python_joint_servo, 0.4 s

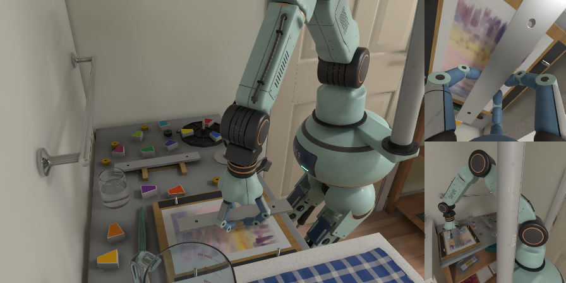R joints -36 34 100 -10 41 -47, 399 296 885, 1 -4 -100, -1 100 -4, 37, tips 0 -35 136, 17 15 130, -17 15 130. Torso joints 275. Base. Camera 598 806 1425, -23 -83 -51, -96 26 0
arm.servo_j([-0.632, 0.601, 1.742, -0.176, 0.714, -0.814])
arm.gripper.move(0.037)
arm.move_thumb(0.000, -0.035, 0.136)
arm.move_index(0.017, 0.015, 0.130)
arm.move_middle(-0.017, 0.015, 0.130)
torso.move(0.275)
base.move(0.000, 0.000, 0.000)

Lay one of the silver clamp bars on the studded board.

arm.servo_j([-0.674, 0.708, 1.547, -0.165, 0.805, -0.791])
arm.gripper.move(0.022)
arm.move_thumb(0.000, -0.018, 0.127)
arm.move_index(0.010, 0.005, 0.125)
arm.move_middle(-0.011, 0.005, 0.125)
